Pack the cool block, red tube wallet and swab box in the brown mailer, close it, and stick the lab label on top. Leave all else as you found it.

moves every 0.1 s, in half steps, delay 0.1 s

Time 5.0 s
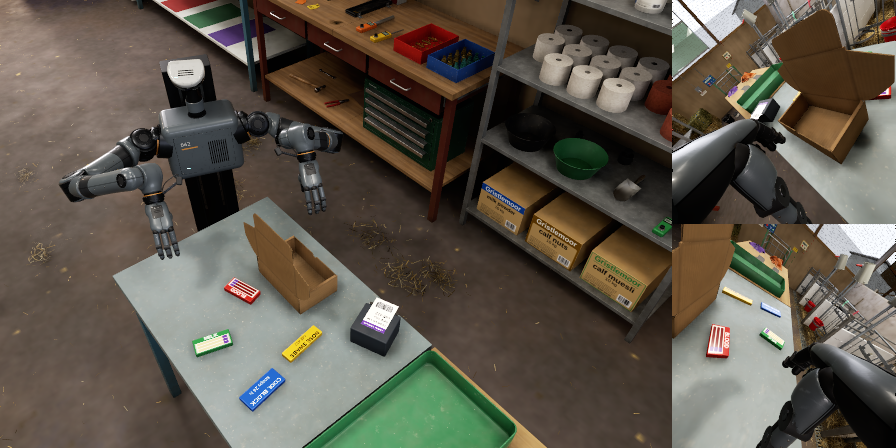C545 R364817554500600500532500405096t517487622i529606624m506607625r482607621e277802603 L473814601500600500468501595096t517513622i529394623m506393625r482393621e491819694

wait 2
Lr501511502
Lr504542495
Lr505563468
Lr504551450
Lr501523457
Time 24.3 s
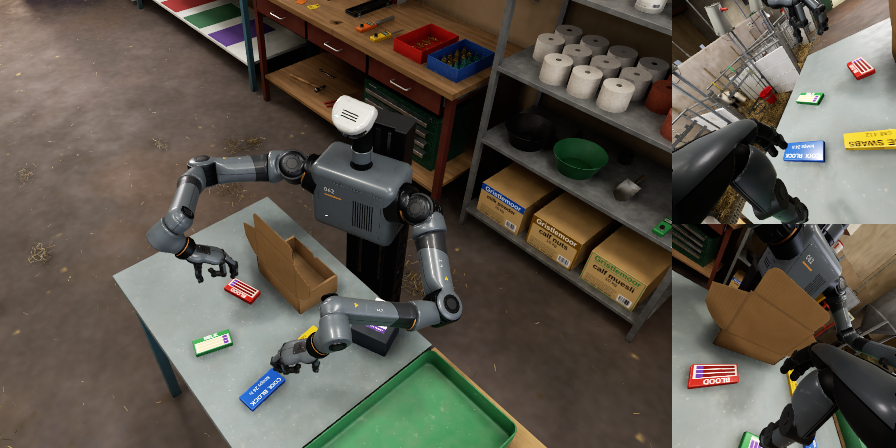C545 R410815515506599491594497533077t517500624i528593625m506594625r487540567e391778595 L466827444500600500598500479078t517500624i528406625m506405625r487460566e561805477

R525592568497446500500 L408584513500560500500
R523592565496446501500 L418580510498556501500
R521592564496448501500 L434572508498548501500
R521586556497452500500 L463544507498530501500
R518576546497456500500
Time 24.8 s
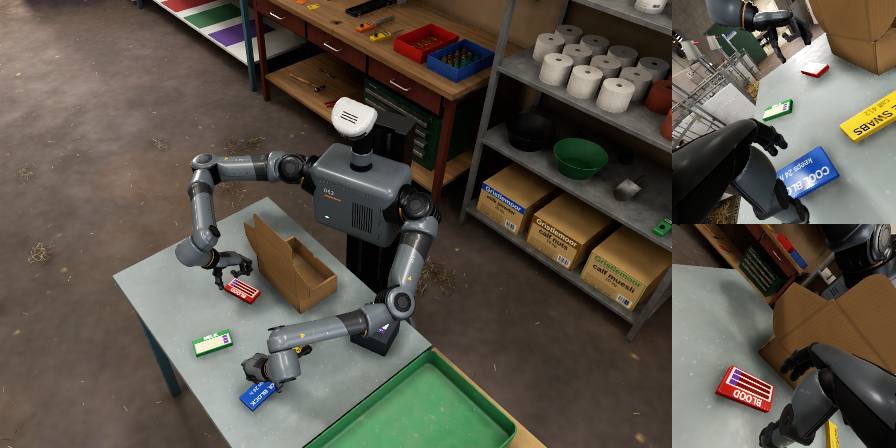C545 R417840533511599491567499574077t517500624i528593625m506594625r487540567e392785603 L445847447500600500576500435079t517501624i528406625m506405625r487460567e531800481

R513546528497472500500
hold
R500502500 L500500497
hold
hold
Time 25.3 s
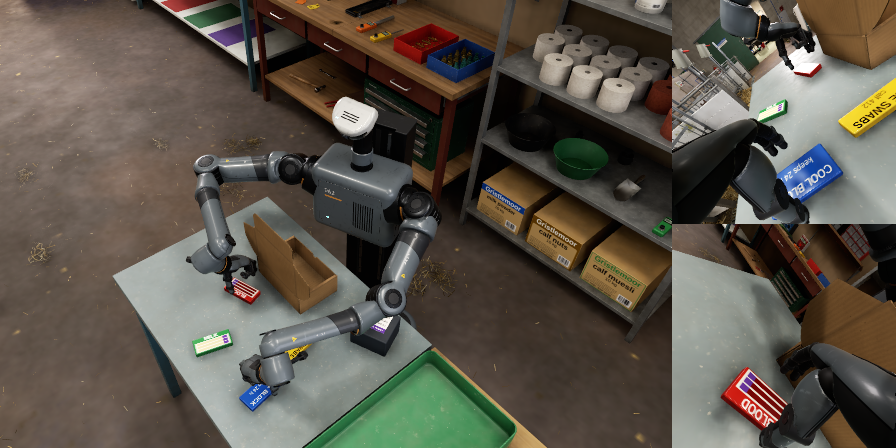C545 R419848538513599492554500584077t517500624i528593625m506594625r487540567e392787604 L445848447500600500575500433079t517501624i528406625m506405625r487460567e531800481

R500514500 L501516502
R501532502 L501534502
R501540502 L500544500
R499540498 L500542500
R500540500 L500540500
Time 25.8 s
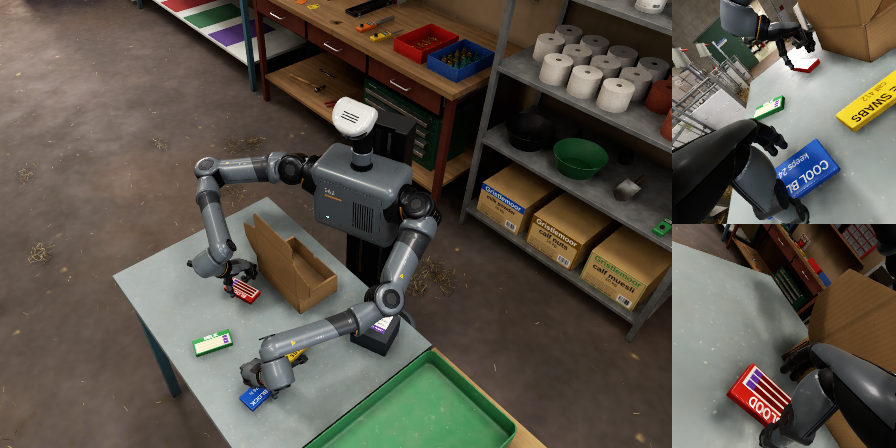C545 R419855538514599492554500584077t517500624i528593625m506594625r487540567e393791604 L444855447500600500575500434079t517501624i528406625m506405625r487460567e529802482

R500536500 L501538502
R500522500 L501522502
hold
hold
R499508498t500503500i500497500m500497500 L500512497t500498500i500503500m500503501
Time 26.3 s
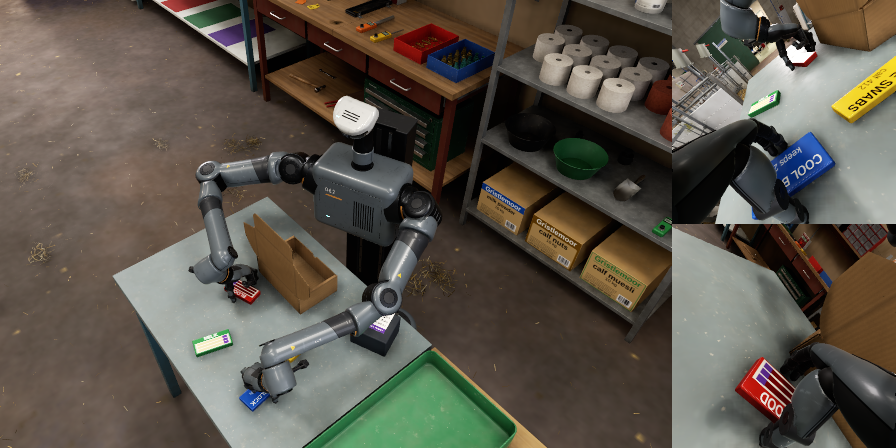C545 R419859538513599493554499584076t517500624i528593625m506594625r487540567e393793603 L444859447499600499575501433079t516501624i528406625m506406624r487460567e528803483

R500504500i500498500m500499500r500500499 L500506497t500499500i500501500m500502501
Rt500508501i500496501m500497500r500500498 L500504497t500494501i500503501m500505501r500500498
Rt500512501i499493501m500494500r500500497 Lt501489501i500505501m500507501r500500497
R499504498t500512500i499492500r500500497 Lt501488500i500506500m500508500
Rm500495500r500500497 Lt501491500i500504500r500500497
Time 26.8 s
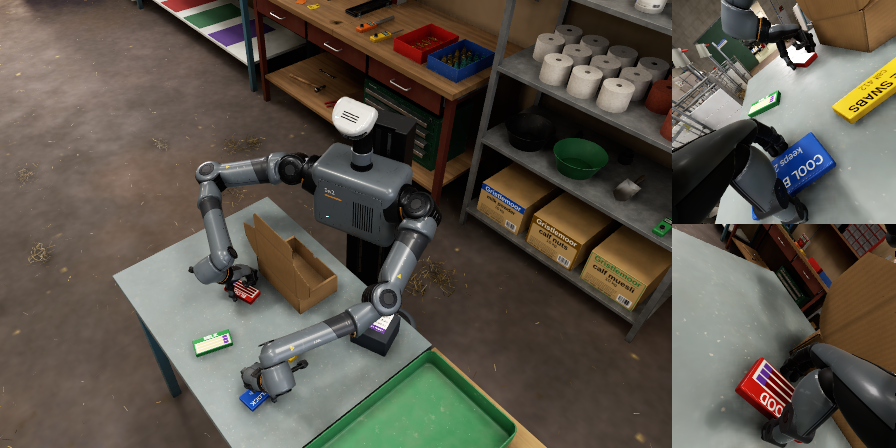C545 R419859538514599493554499584064t517509624i528591625m506588625r487540565e393793603 L444859447499600500575500433070t517496624i527410625m506409624r487460565e528803483

Rt500507499i499491500m500495499r500500497 Lt500491500i500504500m500505500r500500497
Rt500508499i499490500m500493499r500500497 Lt500491500i500506500m500506500r500500497
Rt500508499i499488500m500493499r500500497 Li500507500r500500497
Ri499488500m500493500r500500497 Lt500492499i500506499m500505499r500500497
Rt500508499m500492499 Lt501491499i500506500m500506500
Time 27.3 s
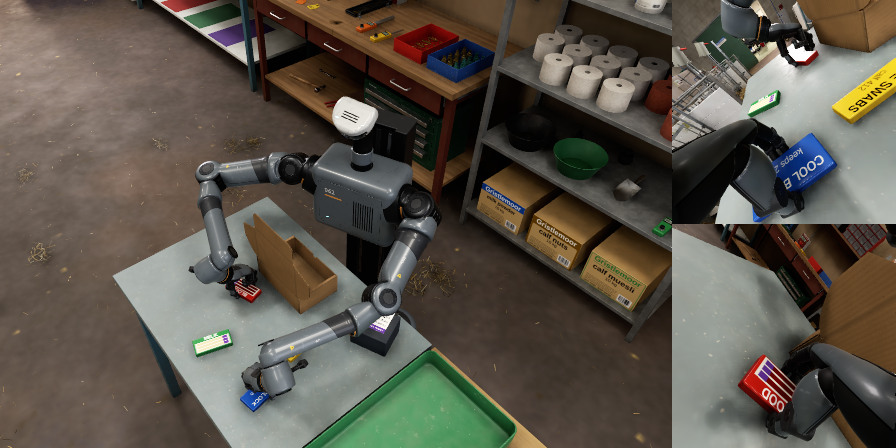C545 R419859539514599493554499584052t517516624i527585625m506584624r487540560e393793603 L444858447500600499575500433056t517489624i527415625m506417624r487460561e528803483

Rt500509499r500501498 Lt501490499i500506500m500507500r500499498
R496500495m500492499 L502500499t501489499i500506500m500507500
R494474495498504501500r500501499 L504474499500498500500t500489499m500508499r500499499
R490446493498510501500t500510499r500501499 L512444496500492500500
R477436482498524501500 L536428496500478500500r500499499
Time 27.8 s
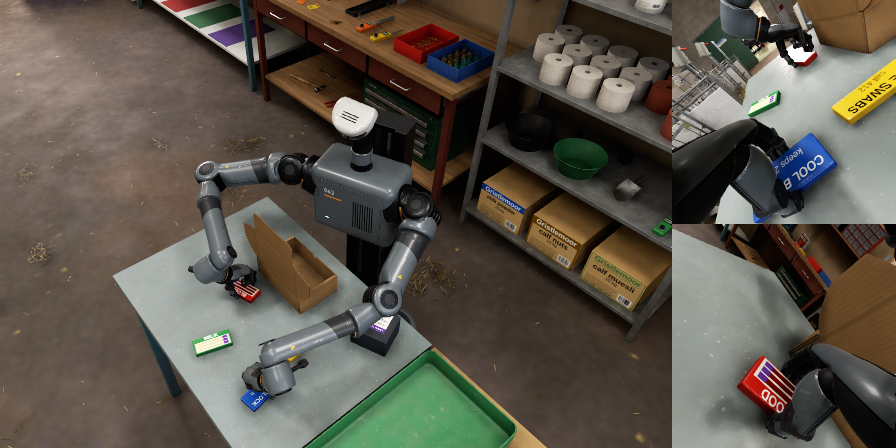C545 R418856538513599492556499583050t517515624i527582625m506582624r487541557e392790604 L445855447500600500576500434054t517488624i527418625m506418625r487459558e533803481

R463440470497540500500 L563428499500464500500
R449446458499550498500 L585436498500456500500e630524482
R437450447500554500500 L596444497500452500500
R427454440500558500500 L606452497503452500500
R423458438500560500500e497490475 L612458498503454500500
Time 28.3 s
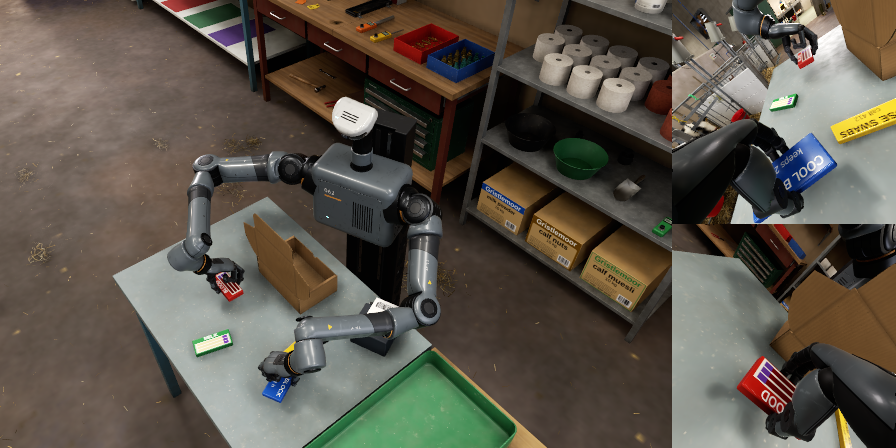C545 R405841527509599487584500554050t516515624i527582625m506582624r487542557e392785602 L465838446500600499594500466054t517488624i527418625m506418625r486458557e566809478

R420462434500558500500t501512498i500495499m500494499r500501500e498496467 L615464498502454499500
R417466429498558501500e498498457 L614468497500452500500
R414470429498558501500 L614470497500452500500
R412472430498558501500 L615470495502452499500
R414474429498558501500 L606470497502452499500
